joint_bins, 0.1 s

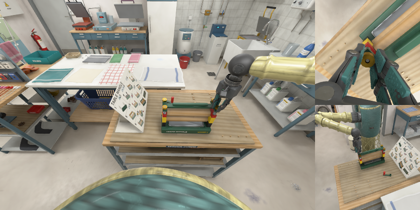R joints 127 55 57 123 -73 -79 110, 607 -238 248, 0 0 -100, 76 65 0, 22. Torso joints 664. Base. Camera 130 13 684, 69 12 -71, 17 -98 0

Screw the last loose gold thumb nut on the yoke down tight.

132 127 124 128 129 131 168 33 128 128 128 128
